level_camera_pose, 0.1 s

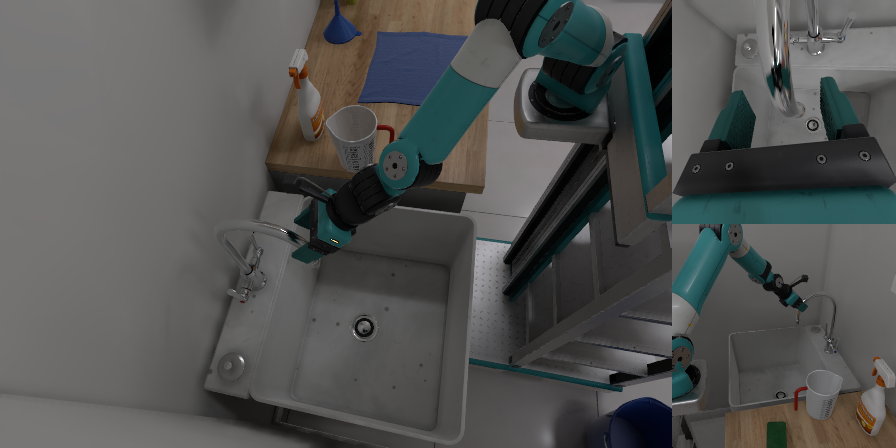R -136 680 332, -74 67 -11, -2 13 99, 66. Camera 1300, -10 88 47, 99 11 0
R466670333426567489498513599066

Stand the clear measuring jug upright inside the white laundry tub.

R477664337427568489498513599066
